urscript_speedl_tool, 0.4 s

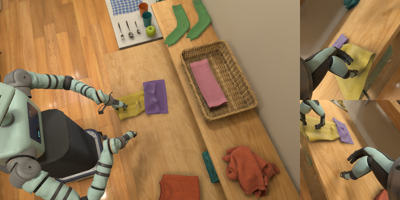R -161 1224 264, 2 100 3, 75 -3 66, 39, tips 13 13 105, 18 65 105, 3 65 105. L -234 1298 471, 0 100 0, -100 0 -4, 28, tips 13 -19 105, 18 -60 105, 3 -59 106. Base. Camera 2130, -3 93 38, 100 4 0

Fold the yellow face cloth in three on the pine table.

speedl(in_tool([0.000, 0.000, 0.000, 0.00, 0.00, 0.00]), a=5) # right
rq_move(130) # right
set_thumb([0.000, 0.000, 0.000]) # right
set_index([0.000, 0.000, 0.000]) # right
set_middle([0.000, 0.000, 0.000]) # right
speedl(in_tool([0.000, -0.002, 0.027, -0.21, -0.02, 0.00]), a=5) # left
rq_move(167) # left
set_thumb([0.000, 0.000, 0.000]) # left
set_index([0.000, 0.000, 0.000]) # left
set_middle([0.000, 0.000, 0.000]) # left
set_base([0.000, 0.000, 0.000])
